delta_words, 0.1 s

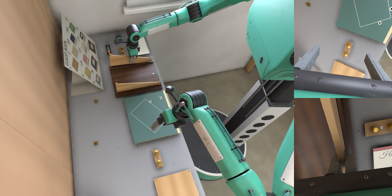R -63 955 873, -9 100 -2, -25 0 97, 9. L 105 765 344, -34 94 1, 88 31 37, 98. Base. Camera 1019, 3 85 53, 100 -4 0

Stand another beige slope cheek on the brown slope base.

R right 5 down 1 away 1 close 9 L right 0 B500500500
